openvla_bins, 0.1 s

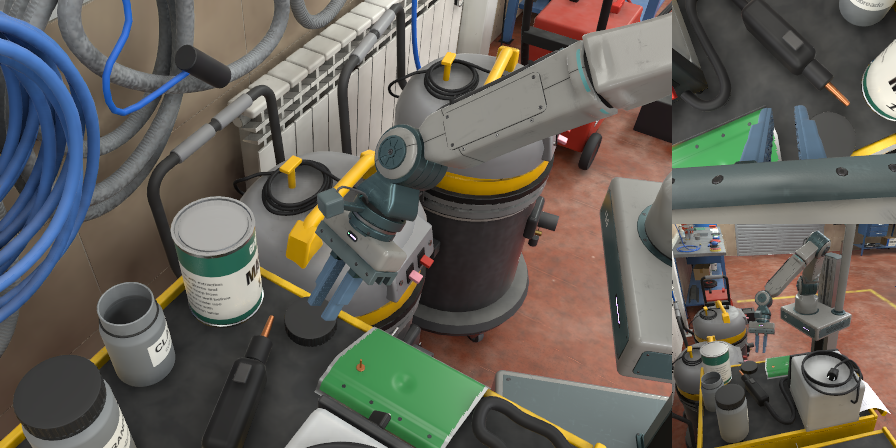R -14 104 895, -47 82 32, -60 -57 57, 20. Camera 1760, 0 -71 -71

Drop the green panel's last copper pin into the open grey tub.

142 134 133 128 126 127 46
